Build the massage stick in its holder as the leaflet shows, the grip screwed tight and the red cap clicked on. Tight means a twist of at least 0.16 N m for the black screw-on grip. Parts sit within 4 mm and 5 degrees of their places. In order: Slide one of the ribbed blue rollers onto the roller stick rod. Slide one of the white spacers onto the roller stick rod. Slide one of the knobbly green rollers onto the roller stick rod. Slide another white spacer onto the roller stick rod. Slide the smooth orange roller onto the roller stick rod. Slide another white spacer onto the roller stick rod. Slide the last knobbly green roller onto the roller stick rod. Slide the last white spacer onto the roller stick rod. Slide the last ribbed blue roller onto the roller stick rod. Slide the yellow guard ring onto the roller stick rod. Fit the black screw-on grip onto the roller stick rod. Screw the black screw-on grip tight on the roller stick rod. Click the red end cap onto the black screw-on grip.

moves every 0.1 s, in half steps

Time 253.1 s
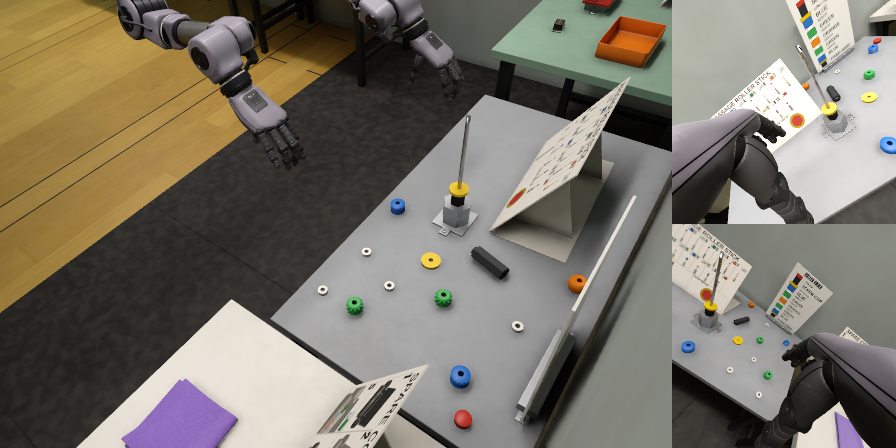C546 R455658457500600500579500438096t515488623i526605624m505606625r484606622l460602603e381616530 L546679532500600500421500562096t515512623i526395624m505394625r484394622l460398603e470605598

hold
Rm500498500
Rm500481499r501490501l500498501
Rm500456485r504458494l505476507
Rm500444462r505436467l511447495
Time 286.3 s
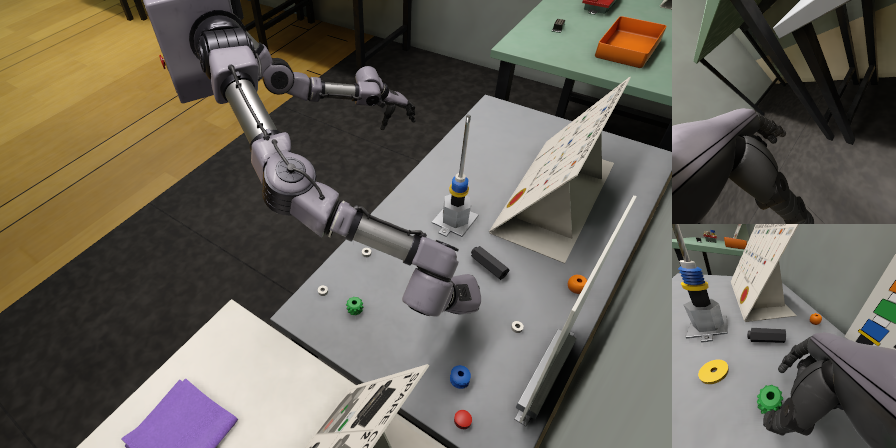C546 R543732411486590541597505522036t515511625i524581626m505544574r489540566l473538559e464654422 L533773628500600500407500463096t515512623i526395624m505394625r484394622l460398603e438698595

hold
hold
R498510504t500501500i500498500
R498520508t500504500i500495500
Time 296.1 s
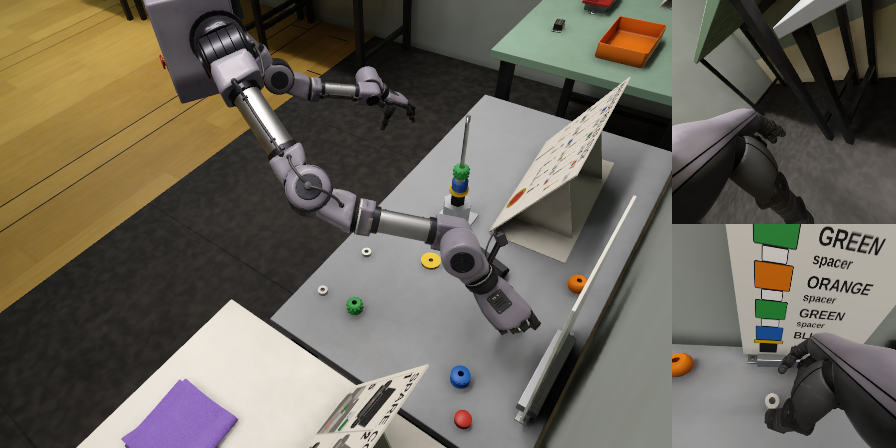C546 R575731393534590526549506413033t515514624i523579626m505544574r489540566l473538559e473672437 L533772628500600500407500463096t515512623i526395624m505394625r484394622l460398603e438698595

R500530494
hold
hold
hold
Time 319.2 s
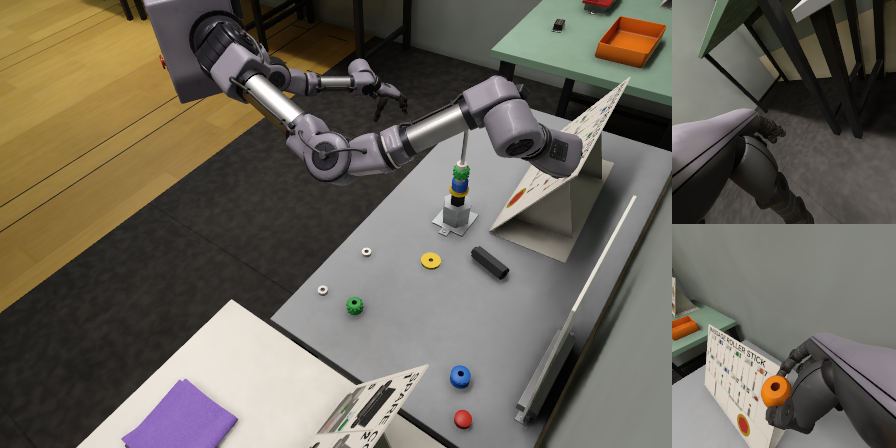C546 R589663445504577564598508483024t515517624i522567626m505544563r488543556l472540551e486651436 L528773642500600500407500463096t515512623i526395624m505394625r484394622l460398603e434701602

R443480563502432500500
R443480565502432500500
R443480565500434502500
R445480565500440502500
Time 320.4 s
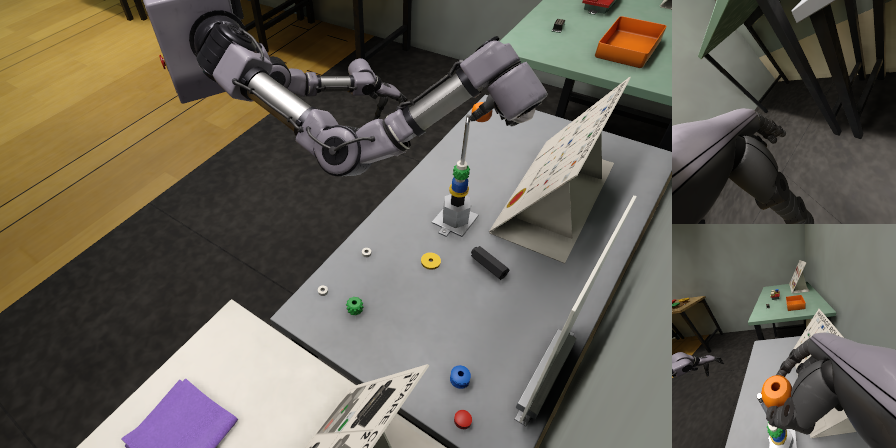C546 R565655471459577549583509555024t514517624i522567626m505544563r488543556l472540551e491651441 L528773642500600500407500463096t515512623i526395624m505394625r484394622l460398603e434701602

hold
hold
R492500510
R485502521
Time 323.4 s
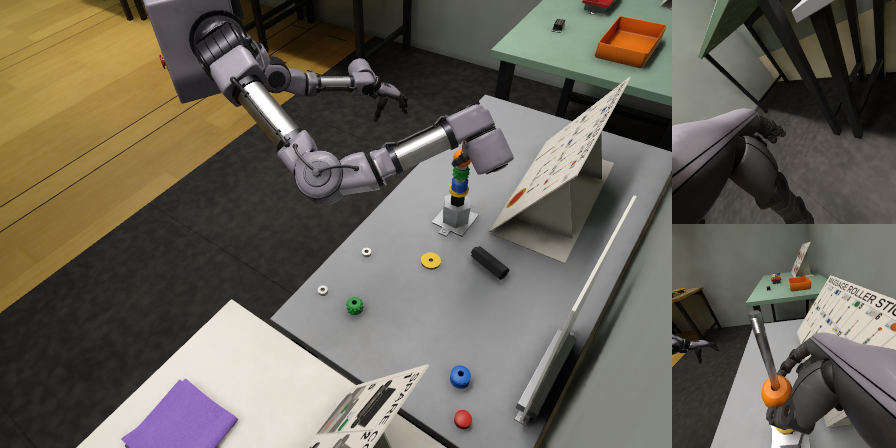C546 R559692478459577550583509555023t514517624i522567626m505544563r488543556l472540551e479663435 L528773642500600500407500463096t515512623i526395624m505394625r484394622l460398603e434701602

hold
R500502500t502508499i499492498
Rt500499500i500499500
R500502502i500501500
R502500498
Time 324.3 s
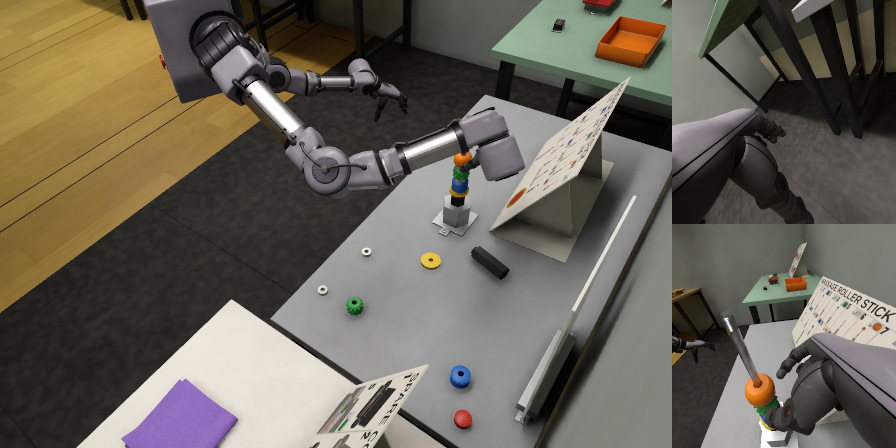C546 R564691471459577550583508555028t515514624i523570626m505544563r488543556l472540551e484663440 L528773642500600500407500463096t515512623i526395624m505394625r484394622l460398603e434701602

R515498477t500495500m500498507r500499505l500499504
Rt501498500m500499507r500499505l500499504
Rt500501500m500500506r500499505l500499504
Rt500503500m500501504r500499505l500499504
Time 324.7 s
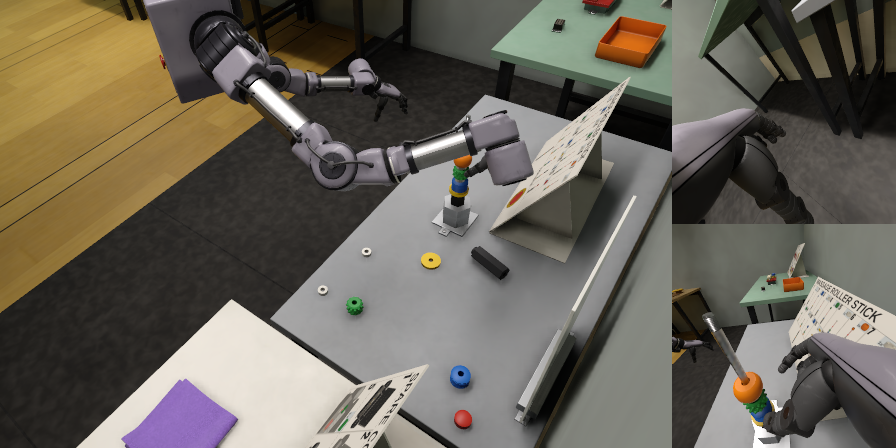C546 R566691468459577550583509555037t515510624i523580626m505543571r488542561l473539556e487662442 L528773642500600500407500463096t515512623i526395624m505394625r484394622l460398603e434701602

Rr500499504l500499504 L500498500
R500490500m500500502r500499503e498490498 L500490500e500490500
R500474500m500500501e498472498 L500474500e500472500
R500458498e498460498 L502460500e500460500
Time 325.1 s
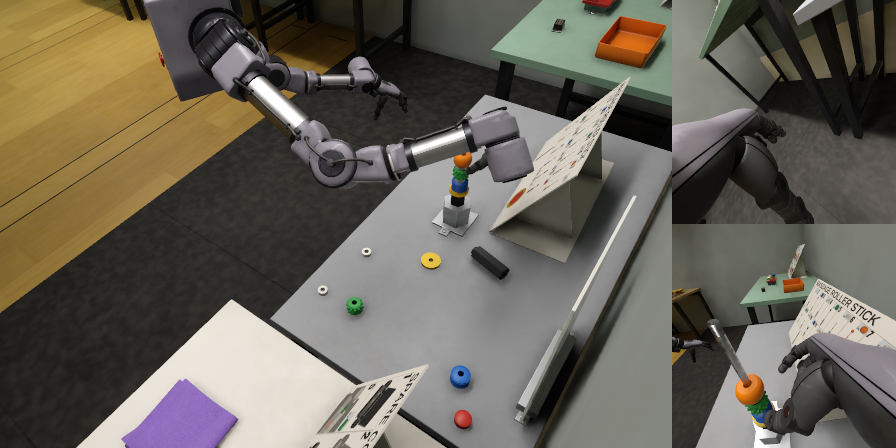C546 R566688468459577550583509555034t515512624i523580626m505543574r489540566l473538560e487660442 L527770642500600500407500463096t515512623i526395624m505394625r484394622l460398603e434698602

R500452500e500456498 L502452500e498460498
R500452500e500456498 L500450500e498460498
R500456500e500458500 L498456500e500458500
R500470500e500462502 L500472500e504456502
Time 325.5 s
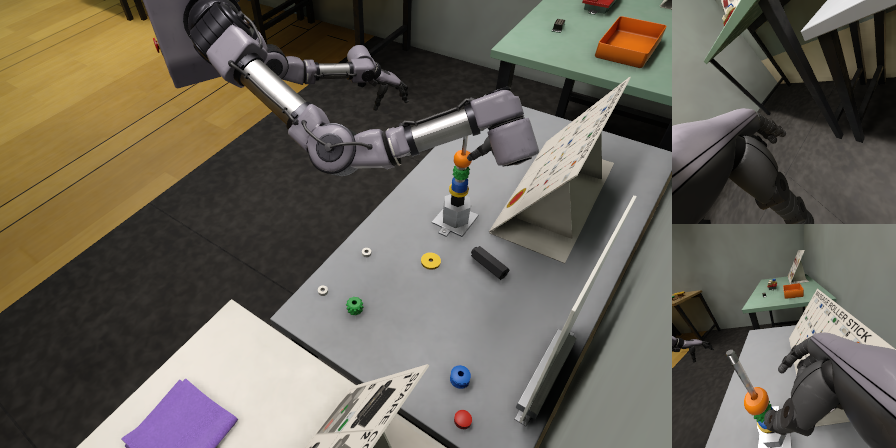C546 R566678468459577549583509555034t515512624i523580626m505543574r489540566l473538560e487650442 L528760642500600500407500463096t515512623i526395624m505394625r484394622l460398603e434689602

L500488500
hold
hold
hold
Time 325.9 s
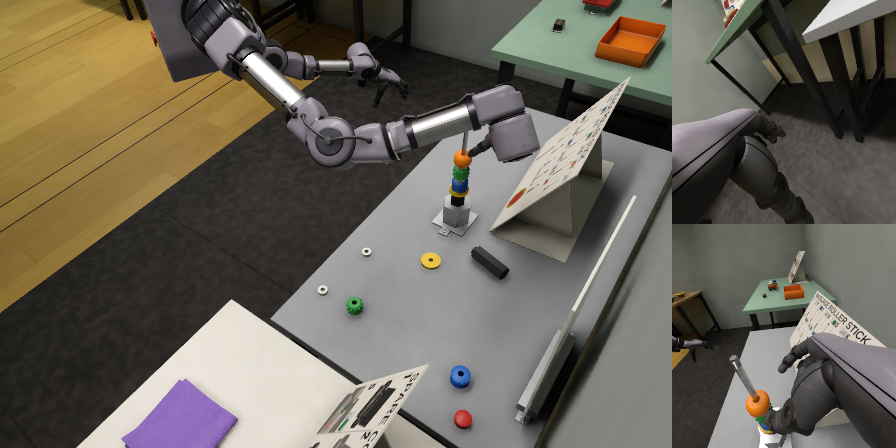C546 R566677468459577549583509555034t515512624i523580626m505543574r489540566l473538560e487648442 L527758642500600500407500463096t515512623i526395624m505394625r484394622l460398603e434686602

hold
B499499498
B493495487
B482488470
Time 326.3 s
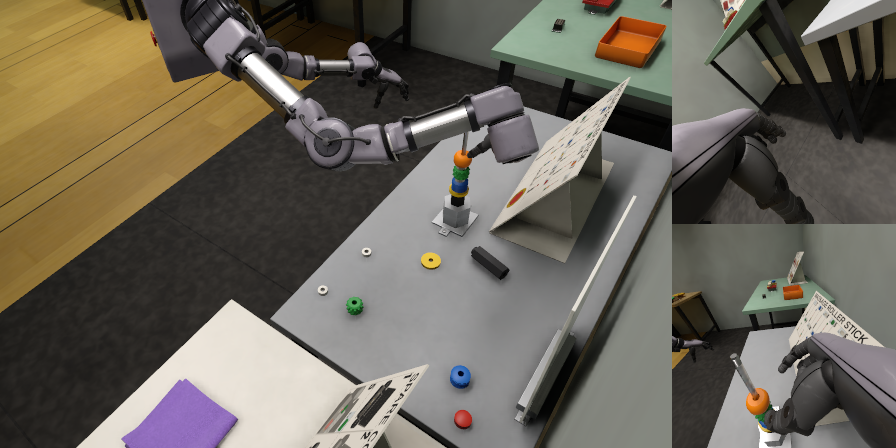C546 R565676465460577550584508554034t515512624i523580626m505543574r489540566l473538560e485648440 L529758640500600500406500465096t515512623i526395624m505394625r484394622l460398603e434686601

B473482455
B470480450
B474482456
B483488471
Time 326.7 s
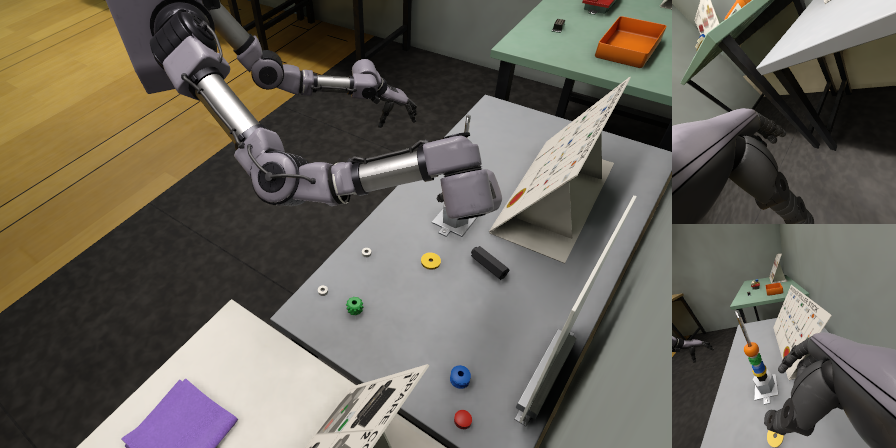C546 R543676430467577555590509542034t515512624i523580626m505543574r489540566l473538560e461648418 L531759608500600500403500478096t515512623i526395624m505394625r484394622l460398603e433686584

hold
hold
hold
hold
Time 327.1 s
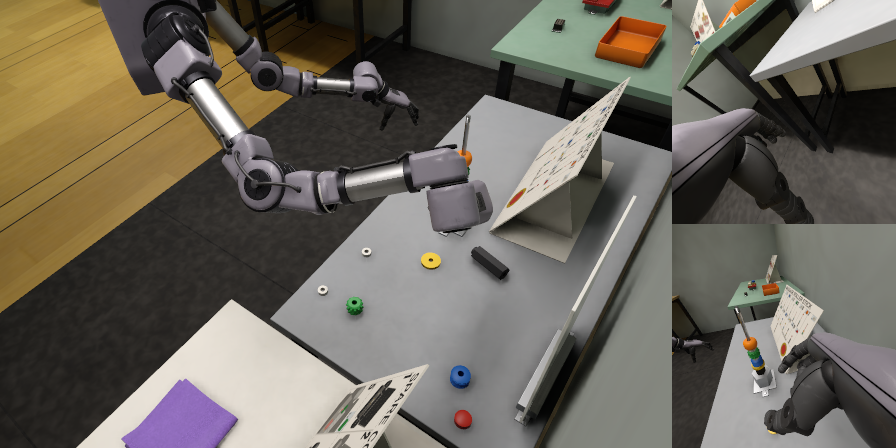C546 R540676428468577556591508540034t515512624i523580626m505543574r489540566l473538560e458648415 L532758606500600500402500479096t515512623i526395624m505394625r484394622l460398603e433686582

hold
hold
hold
hold
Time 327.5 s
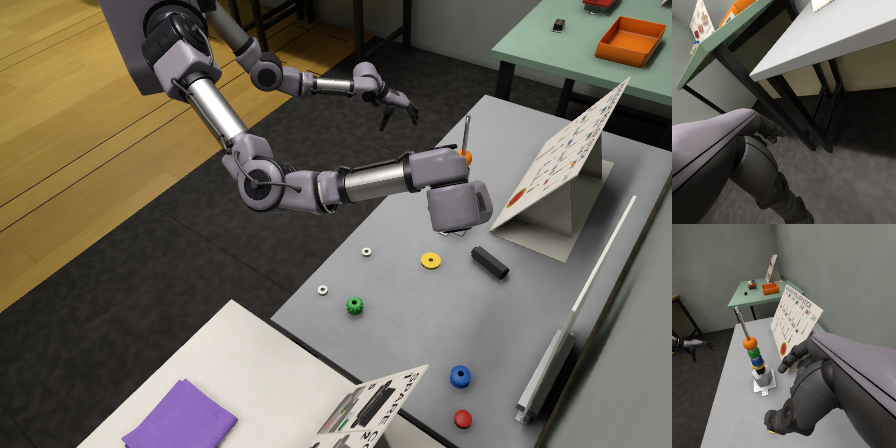C546 R540676427468577556591509540034t515512624i523580626m505543574r489540566l473538560e458648415 L532758605500600500402500479096t515512623i526395624m505394625r484394622l460398603e433686582

hold
hold
R488516509498496498500
R473536519496492496500
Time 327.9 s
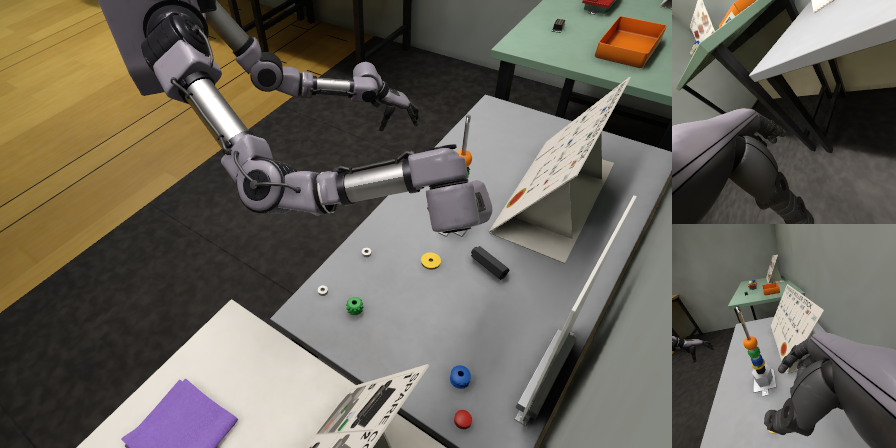C546 R539678428468577555591508541034t515512624i523580626m505543574r489540566l473538560e456648415 L532758605500600500402500479096t515512623i526395624m505394625r484394622l460398603e433686582

R454558530494486496500
R442574537492482494500
R436584541490480492500
R432590545491478490500
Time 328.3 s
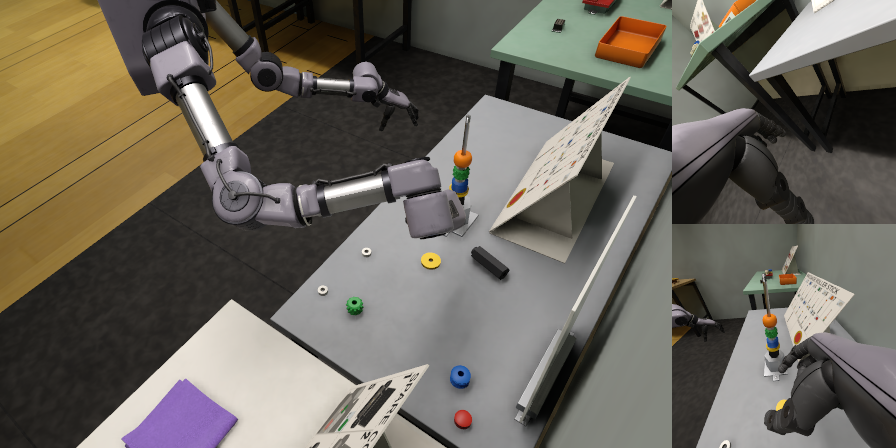C546 R528693435466582546585507552034t515512624i523580626m505543574r489540566l473538560e444651409 L532758605500600500402500479096t515512623i526395624m505394625r484394622l460398603e433686582

R428592546491476490500
R430590546491478490500
R430592546491478490500
R432590547492478492500
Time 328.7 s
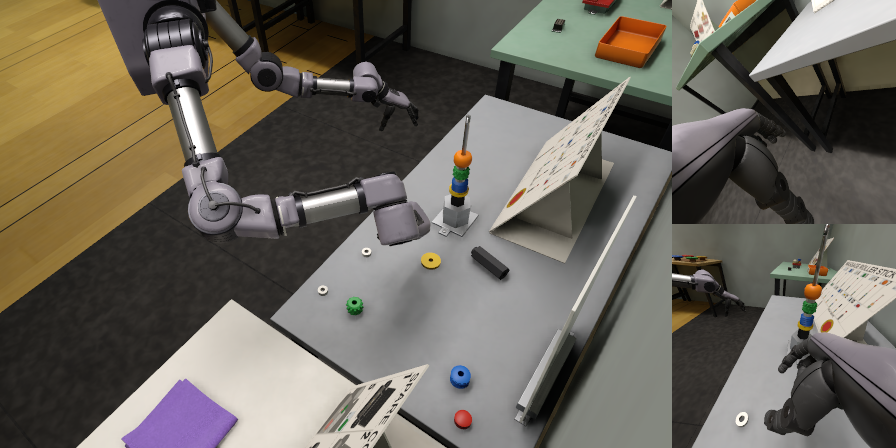C546 R512713444465588534576505565034t515512624i523580626m505543574r489540566l473538560e432656407 L532758605500600500402500479096t515512623i526395624m505394625r484394622l460398603e433686582

R440588539492480494500
R452584530492484494500
R473568519
R490550507498496498500
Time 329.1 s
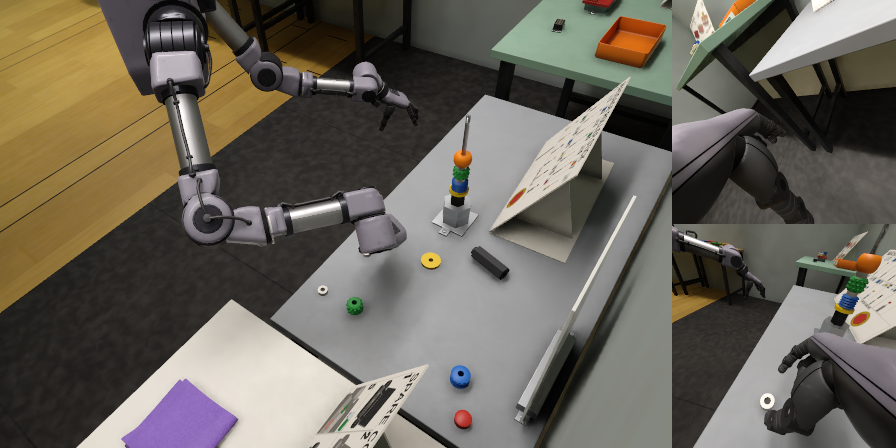C546 R502731451466590526568505573034t515512624i523580626m505543574r489540566l473538560e425666413 L531758605500600500402500479096t515512623i526395624m505394625r484394622l460398603e433686582

R498526502
hold
hold
hold
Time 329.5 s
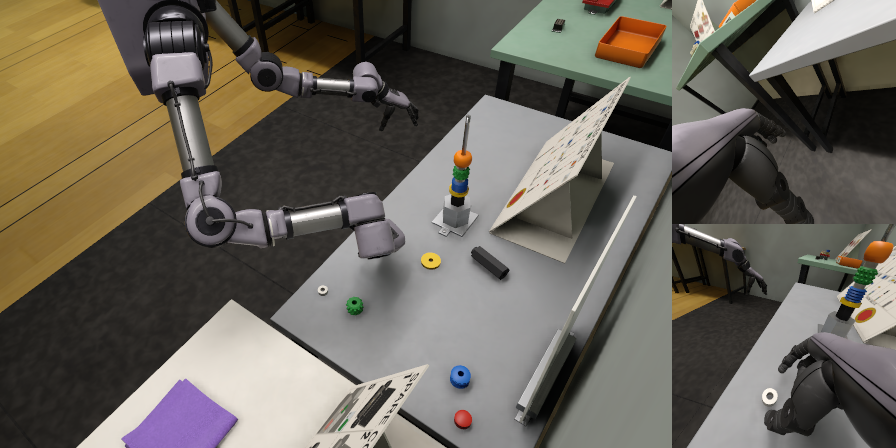C546 R501734451466591525567505574034t515512624i523580626m505543574r489540566l473538560e425669416 L532758605500600500402500479096t515512623i526395624m505394625r484394622l460398603e433686582

R498508504t500501500i500498500
R496518506t500504500i499495500
R494524508
R494526506t500504500i499494500
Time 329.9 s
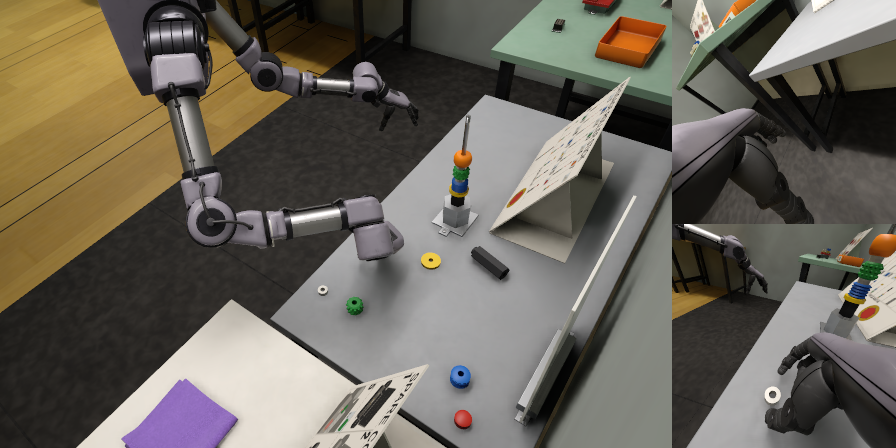C546 R501738452466591525567505574030t515515624i523576626m505543574r489540566l473538560e425671418 L532758605500600500402500479096t515512623i526395624m505394625r484394622l460398603e433686582

R496522504t500504500i499494500
R500518502t500504500i499494500
R500512500t500504500i499493500
R500506500t500504500i499493500
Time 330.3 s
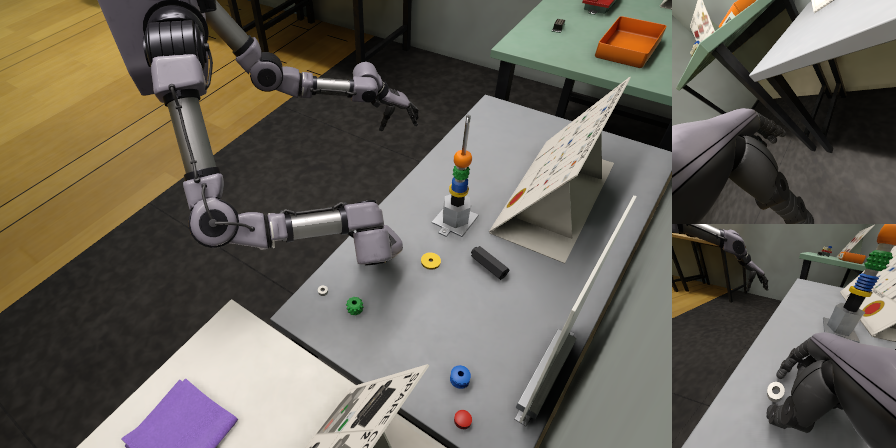C546 R500742453466591525567505574022t515519624i522569626m505543574r489540566l473538560e425674420 L532758605500600500402500479096t515512623i526395624m505394625r484394622l460398603e433686582

Rt500504500i499493500
Rt499505500i499493499
Ri499493499
Rt499506500i499493500
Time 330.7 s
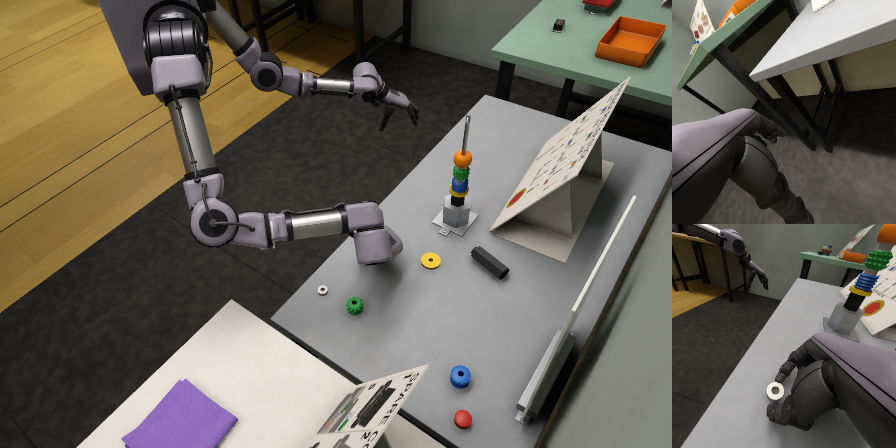C546 R500742452466591525567505574016t516521625i522561625m505543574r489540566l473538560e425674420 L532758605500600500402500479096t515512623i526395624m505394625r484394622l460398603e433686582

Rt499506500
Rt499507500i499495500
Rt499508499i499494499
Ri500495498
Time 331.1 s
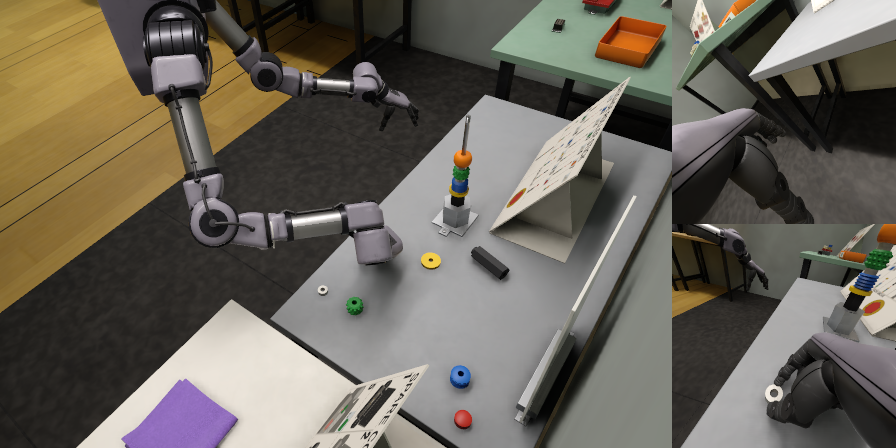C546 R500741452466591525567505574013t516522625i521556626m505543574r489540566l473538560e425674420 L532758605500600500402500479096t515512623i526395624m505394625r484394622l460398603e433686582

Rt500512497i499491496m500500498r500500498l500500498
Rt500514496i499489495m500500497r500500497
R500500502t500514497i499490496m500500497l500500497
R500480502t500514497i499489496m500500497r500500497
